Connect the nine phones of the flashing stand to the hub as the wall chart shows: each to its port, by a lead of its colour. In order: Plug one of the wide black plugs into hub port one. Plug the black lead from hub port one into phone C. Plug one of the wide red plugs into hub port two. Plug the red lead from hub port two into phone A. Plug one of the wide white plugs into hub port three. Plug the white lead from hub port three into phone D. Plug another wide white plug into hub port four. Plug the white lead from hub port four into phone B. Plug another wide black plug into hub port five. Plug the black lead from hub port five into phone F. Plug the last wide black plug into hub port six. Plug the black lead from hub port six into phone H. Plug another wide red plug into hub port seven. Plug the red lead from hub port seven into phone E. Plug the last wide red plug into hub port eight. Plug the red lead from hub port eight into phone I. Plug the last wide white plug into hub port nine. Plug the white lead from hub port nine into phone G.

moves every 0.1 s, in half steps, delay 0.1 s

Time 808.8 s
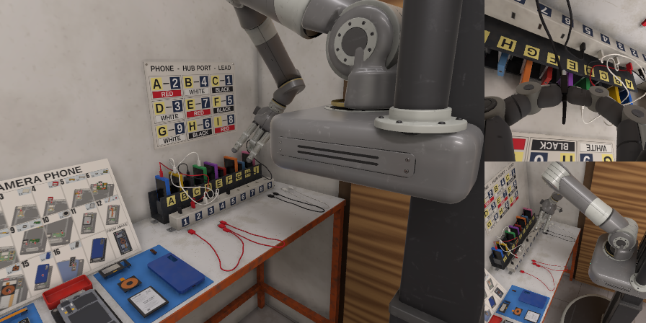C515 R506563526451585519464500407001t500485657i530624657m500510659r470626656e499440450

R475498518500486500500
R458496531500476500500
R446494540501468503500
R442494542501466503500
R439494543502466504500
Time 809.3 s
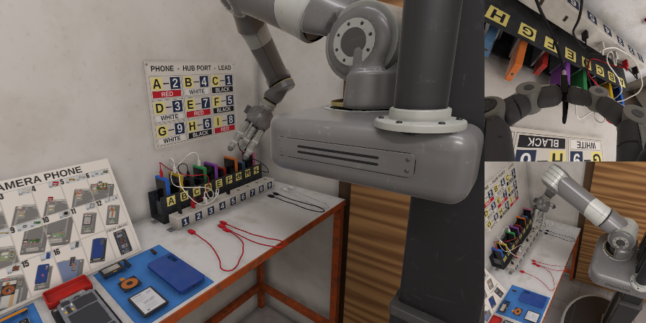C515 R495562533447585508484500401001t500485657i530624657m500510659r470626656e500445453

R438494545503466507500
R441498544503468507500
R449510539501476505500
R459522534501486505500
R466532529502494504500
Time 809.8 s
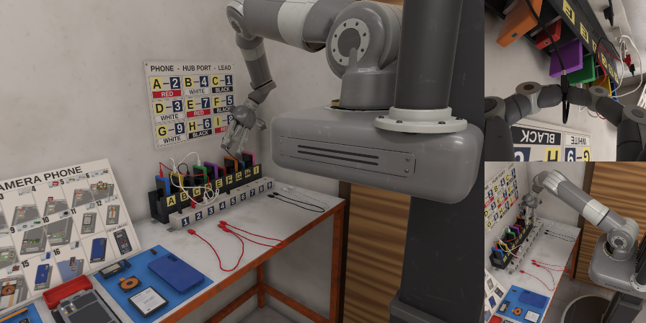C515 R479563545444582493513501401001t500485657i530624657m500510659r470626656e505457462

R473538526
R479540520
R486538515
R492534509
R495530504
